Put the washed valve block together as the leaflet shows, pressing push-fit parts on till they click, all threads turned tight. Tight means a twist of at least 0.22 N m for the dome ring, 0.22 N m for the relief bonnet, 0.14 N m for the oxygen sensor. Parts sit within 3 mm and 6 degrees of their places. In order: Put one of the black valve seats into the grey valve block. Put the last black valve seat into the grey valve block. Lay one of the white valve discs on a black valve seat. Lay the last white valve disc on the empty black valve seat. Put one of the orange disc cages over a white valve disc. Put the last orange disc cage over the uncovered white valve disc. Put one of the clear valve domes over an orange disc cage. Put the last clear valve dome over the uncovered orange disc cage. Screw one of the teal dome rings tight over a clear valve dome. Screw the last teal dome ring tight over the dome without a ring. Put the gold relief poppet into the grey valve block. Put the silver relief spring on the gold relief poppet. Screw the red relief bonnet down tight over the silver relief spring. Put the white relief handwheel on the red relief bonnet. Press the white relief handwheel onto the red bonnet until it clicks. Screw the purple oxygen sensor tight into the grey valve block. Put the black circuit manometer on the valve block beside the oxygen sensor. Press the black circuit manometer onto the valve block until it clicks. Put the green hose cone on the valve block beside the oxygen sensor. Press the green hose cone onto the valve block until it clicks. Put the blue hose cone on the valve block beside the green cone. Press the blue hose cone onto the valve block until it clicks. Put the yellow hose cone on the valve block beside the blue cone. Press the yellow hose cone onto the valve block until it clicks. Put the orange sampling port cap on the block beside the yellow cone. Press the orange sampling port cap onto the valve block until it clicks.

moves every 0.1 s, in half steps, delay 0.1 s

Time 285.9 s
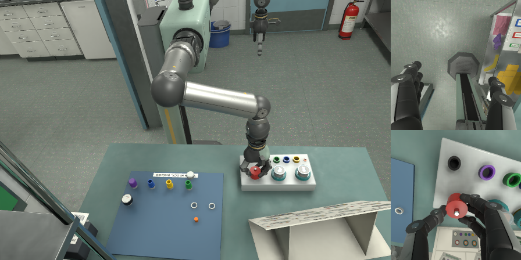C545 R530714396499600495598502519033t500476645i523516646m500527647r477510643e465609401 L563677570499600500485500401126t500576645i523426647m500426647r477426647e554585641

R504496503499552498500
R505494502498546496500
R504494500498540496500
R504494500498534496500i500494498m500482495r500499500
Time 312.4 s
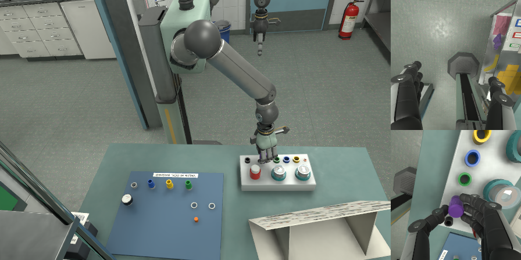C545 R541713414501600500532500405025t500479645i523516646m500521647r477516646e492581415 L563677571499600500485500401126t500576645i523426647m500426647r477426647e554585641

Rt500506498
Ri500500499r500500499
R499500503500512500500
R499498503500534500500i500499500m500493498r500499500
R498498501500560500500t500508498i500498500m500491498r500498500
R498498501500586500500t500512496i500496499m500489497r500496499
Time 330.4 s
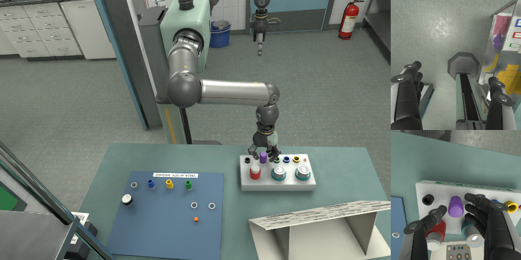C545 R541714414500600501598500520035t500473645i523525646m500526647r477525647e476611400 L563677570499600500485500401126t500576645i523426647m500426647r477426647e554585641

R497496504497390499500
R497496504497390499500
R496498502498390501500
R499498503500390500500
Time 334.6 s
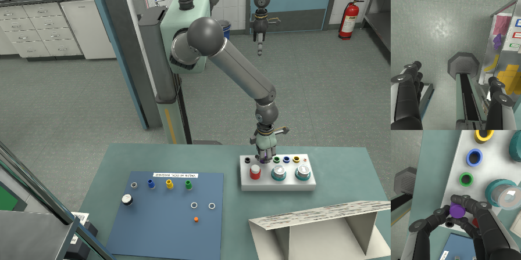C545 R541714414500600501531501405023t500483644i523500644m500523647r477495642e494580416 L563677571499600500485500401126t500576645i523426647m500426647r477426647e554585641

R499496498500546500500
R499498498500572500500
R498496496500594500500
R498496496500604500500
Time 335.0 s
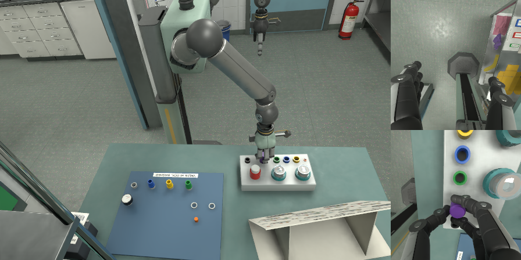C545 R541714415500600501500501400023t500483644i523500644m500523647r477495642e493582415 L563677571499600500485500401126t500576645i523426647m500426647r477426647e554585641

R497496495501606502500
R497496495501604502500
R496496495499604503500
R494496496499606503500i500501501m500483494
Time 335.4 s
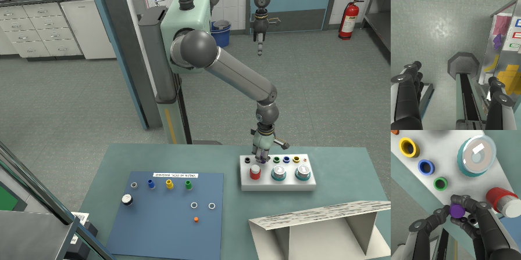C545 R542714415501600501438501422023t500482644i523500644m500523647r477494642e488587411 L563677571499600500485500401126t500576645i523426647m500426647r477426647e554585641

R494496496500606500500
R492496497500606500500
R492496497501606502500
R492496497501606502500
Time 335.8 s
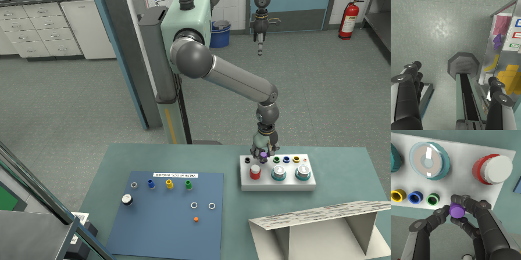C545 R542715414501600501401501488023t500482644i523500644m500523647r477494642e484592407 L563677571499600500485500401126t500576645i523426647m500426647r477426647e554585641

R491496500501604502500
R491496500501606502500
R491496500501606502500
R490496502501606502500
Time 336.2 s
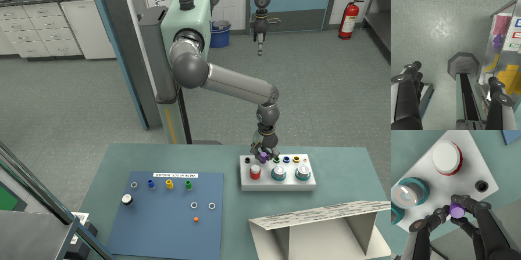C545 R542715414501600501427500568023t500482644i523500644m500523647r477494642e481598404 L563677570499600500485500401126t500576645i523426647m500426647r477426647e554585641

R491496504501604502500i500502501m500482494
R493494503501604502500
R494494505501606502500
R494494505501606502500
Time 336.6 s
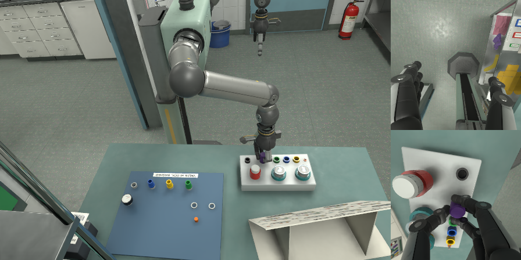C545 R542715413501600501495499600023t500483644i523501645m500523647r477494642e478604402 L563677570499600500485500401126t500576645i523426647m500426647r477426647e554585641

R494494507501606502500
R496494506500604500500
R498494505502604499500
R498494505502606499500
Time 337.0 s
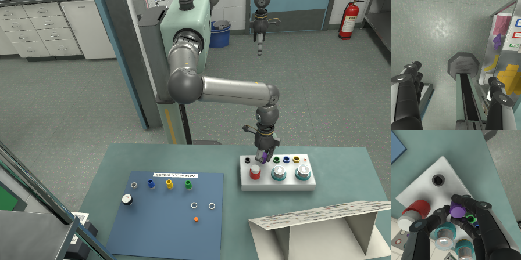C545 R541715413500600500567500575023t500483644i523501645m500523647r477494642e476608401 L563677570499600500485500401126t500576645i523426647m500426647r477426647e554585641

R500494504502606499500
R502494504500604500500
R504494503500604500500
R504494503502606499500
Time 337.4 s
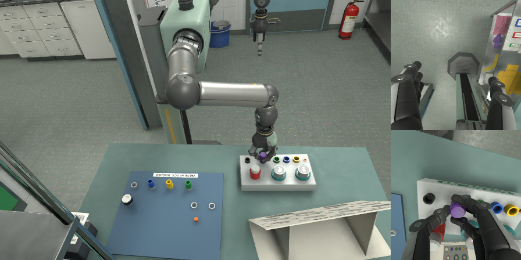C545 R540715414500600500600500507023t500483644i523501645m500523647r477494642e475612400 L563677570499600500485500401126t500576645i523426647m500426647r477426647e554585641

R505494502502602499500
R504494500500586500500
R504494498500564500500
R505494497499534498500
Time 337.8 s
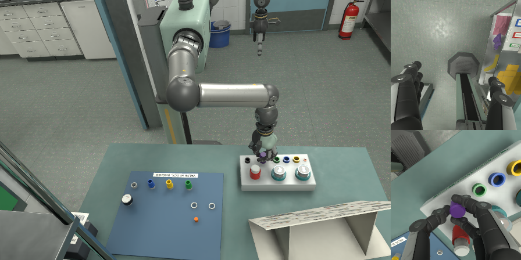C545 R540715414500600501580501440023t500483644i523501645m500523647r477494642e475614399 L563677570499600500485500401126t500576645i523426647m500426647r477426647e554585641

R505494497499512498500
hold
hold
R498498501500500500500
